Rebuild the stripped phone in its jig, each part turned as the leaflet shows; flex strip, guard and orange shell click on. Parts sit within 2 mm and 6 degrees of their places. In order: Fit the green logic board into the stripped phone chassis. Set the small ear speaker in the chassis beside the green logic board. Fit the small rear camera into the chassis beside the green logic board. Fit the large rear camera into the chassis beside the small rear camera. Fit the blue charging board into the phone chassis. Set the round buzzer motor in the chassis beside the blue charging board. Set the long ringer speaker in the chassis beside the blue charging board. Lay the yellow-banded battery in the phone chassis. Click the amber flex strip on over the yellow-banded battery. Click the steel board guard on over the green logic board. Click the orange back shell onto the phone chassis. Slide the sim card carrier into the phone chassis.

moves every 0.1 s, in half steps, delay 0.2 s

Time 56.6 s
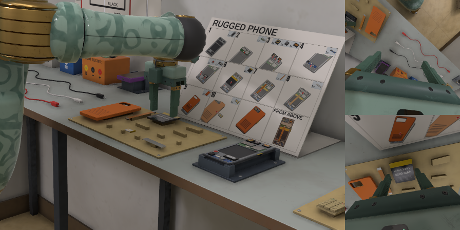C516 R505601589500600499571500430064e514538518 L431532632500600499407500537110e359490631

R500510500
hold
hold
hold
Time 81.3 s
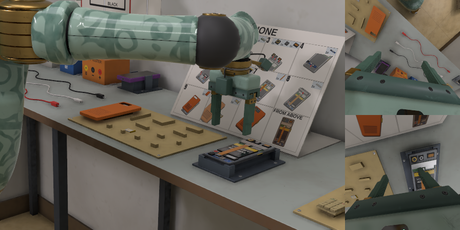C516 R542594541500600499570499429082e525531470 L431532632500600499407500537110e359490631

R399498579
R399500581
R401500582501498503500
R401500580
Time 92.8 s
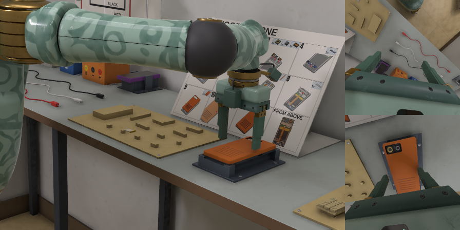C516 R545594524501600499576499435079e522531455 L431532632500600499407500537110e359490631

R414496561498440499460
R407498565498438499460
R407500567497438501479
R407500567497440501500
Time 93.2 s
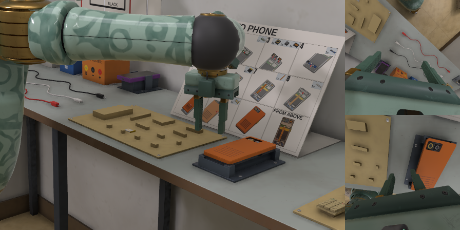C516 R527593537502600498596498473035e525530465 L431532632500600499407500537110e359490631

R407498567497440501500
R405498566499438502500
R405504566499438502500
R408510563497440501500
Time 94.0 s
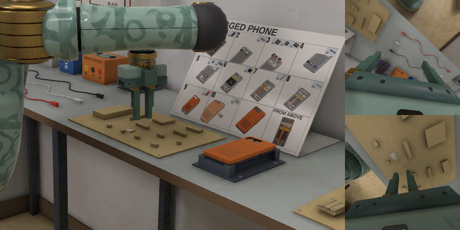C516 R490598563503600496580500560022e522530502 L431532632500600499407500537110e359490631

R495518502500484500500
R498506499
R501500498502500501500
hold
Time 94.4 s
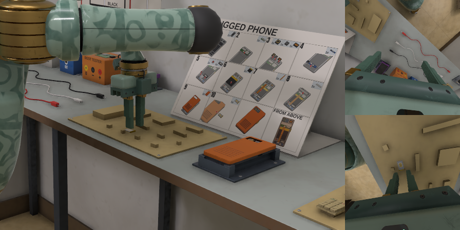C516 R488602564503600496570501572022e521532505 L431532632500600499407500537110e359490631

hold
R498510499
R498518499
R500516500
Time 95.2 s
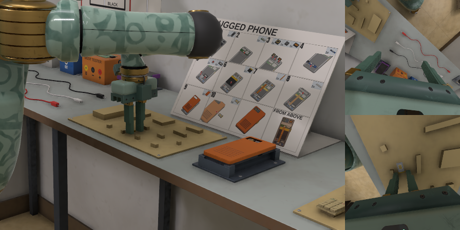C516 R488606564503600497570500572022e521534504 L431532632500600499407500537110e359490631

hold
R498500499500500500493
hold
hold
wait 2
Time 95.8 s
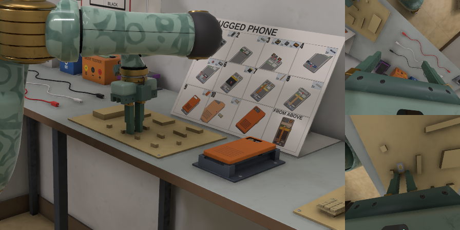C516 R488606564503600496570500572018e521534504 L431532632500600499407500537110e359490631

R501498498500500500496
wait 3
R500488500
R500476500500500500492
R502458496
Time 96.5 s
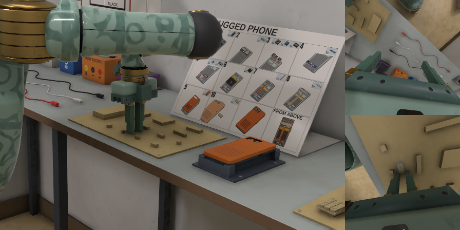C516 R488606564503600496570501572017e521533504 L431532632500600499407500537110e359490631

R508446490
R532438476
R556440460
R577460446501502503500
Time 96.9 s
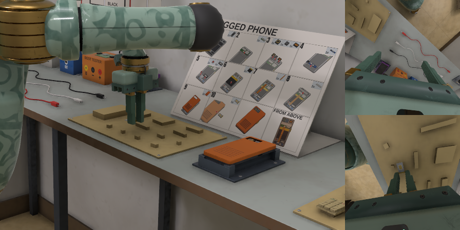C516 R490596563503600497570500572017e522527500 L431532632500600499407500537110e359490631

R592482437
R596494432
R597498430
R597500430500502500500
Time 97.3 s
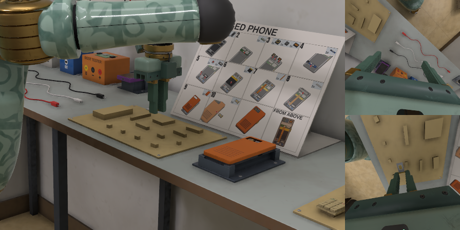C516 R507589551502600497570501571017e525524481 L431532632500600499407500537110e359490631

R597500430
R599500431
R597500430500502500500
R596500432
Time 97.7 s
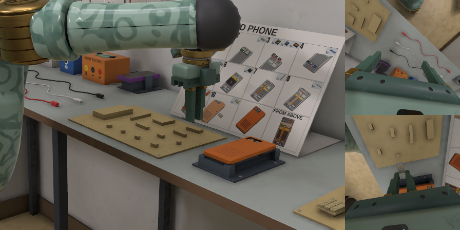C516 R528589536501600497571501571017e524524464 L431532632500600499407500537110e359490631

R596500432
R596506432501500498500
R593514435
R577532446500502500500
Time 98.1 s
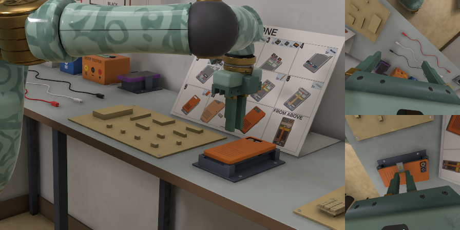C516 R549589522500600498571502570017e522525455 L431532632500600499407500537110e359490631

R553546462500502500500
R530548480e502510505
R512538492
R503520499
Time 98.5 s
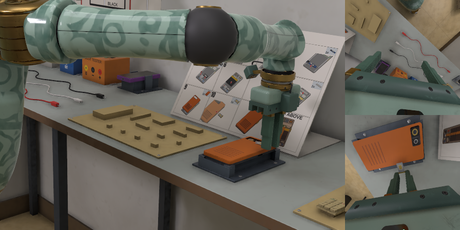C516 R564597511499600498572502569017e522528455 L431532632500600499407500537110e359490631

hold
hold
hold
hold
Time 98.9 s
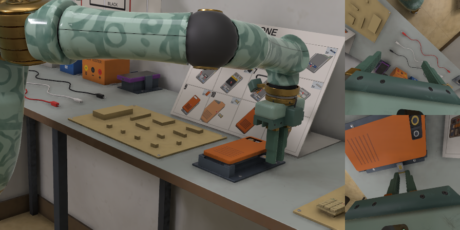C516 R565601511499600498572502569017e522529455 L431532632500600499407500537110e359490631

R497498501
R496498505
R493498506
R493500506
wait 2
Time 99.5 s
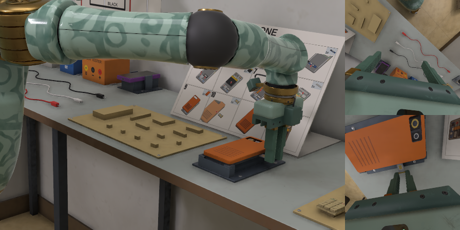C516 R564601512499600498572502570017e522529456 L431532632500600499407500537110e359490631

hold
R494498504
R490498509
R488500512
R487500514
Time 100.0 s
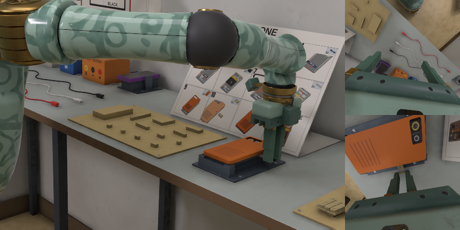C516 R563601513499600498572502569017e522529456 L431532632500600499407500537110e359490631

R488498512
R490498509
hold
R497500501
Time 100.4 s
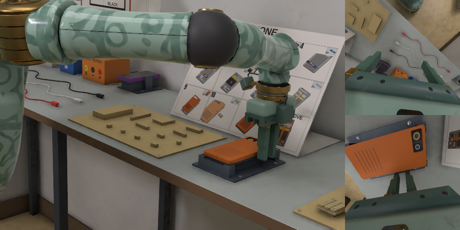C516 R560601515500600498572502570017e523529457 L431532632500600499407500537110e359490631

hold
hold
R500498500500500500510
R500498500500500500505
hold
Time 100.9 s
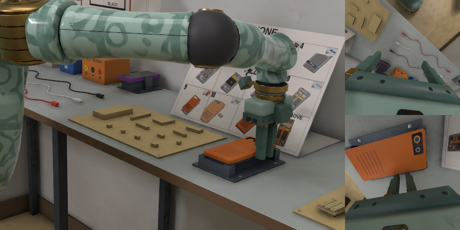C516 R560601516499600498572502570017e523529457 L431532632500600499407500537110e359490631

hold
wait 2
R502500494
R506498492
R505498493
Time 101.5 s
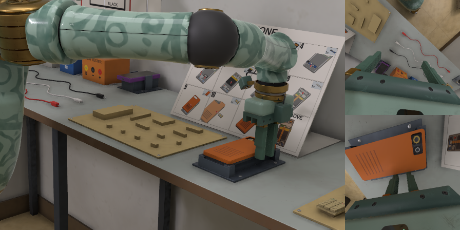C516 R560601516499600498572502570022e523529457 L431532632500600499407500537110e359490631

R501498498500500500491
R497500501
R495500502
R494498504
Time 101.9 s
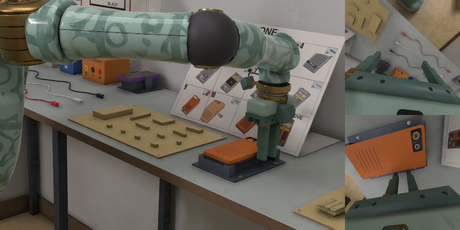C516 R561601515499600498572502569013e523529457 L431532632500600499407500537110e359490631

R494498504
hold
hold
hold
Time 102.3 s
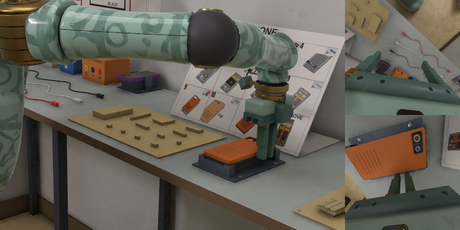C516 R560601516500600498572502569013e523529457 L431532632500600499407500537110e359490631

R504498495
R509492489502500501540
R513476484502502501540
R513460484500500500540
R510444487500500500540
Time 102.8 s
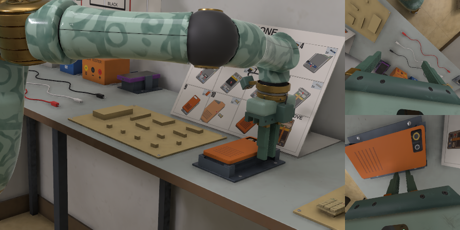C516 R562600514499600499572502569049e522528456 L431532632500600499407500537110e359490631

R508436490500500500536
R504442495
R501454498
R500474500
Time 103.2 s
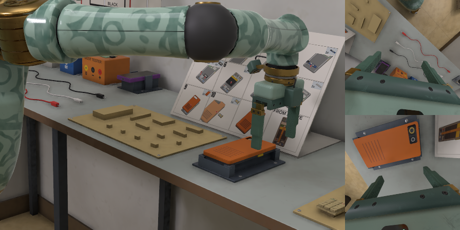C516 R564588512499600499572501569110e522524454 L431532632500600499407500537110e359490631

hold
hold
R498500499
hold
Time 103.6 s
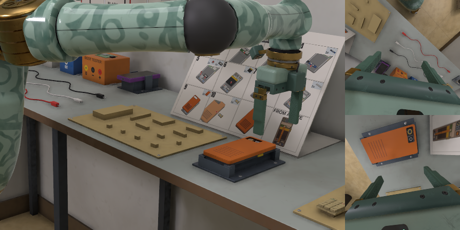C516 R564583512499600499572501569110e521523454 L431532632500600499407500537110e359490631

hold
hold
hold
hold
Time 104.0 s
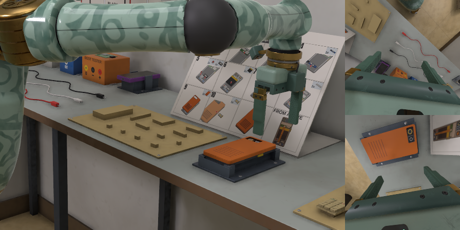C516 R564583512499600499572501569110e521523454 L431532632500600499407500537110e359490631

hold
hold
hold
hold
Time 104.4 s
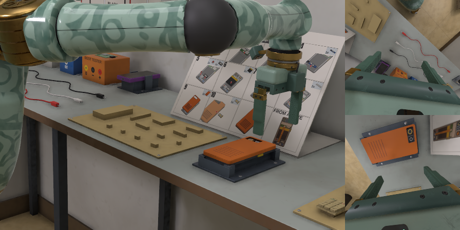C516 R564583512499600499572502569110e521523454 L431532632500600499407500537110e359490631

done
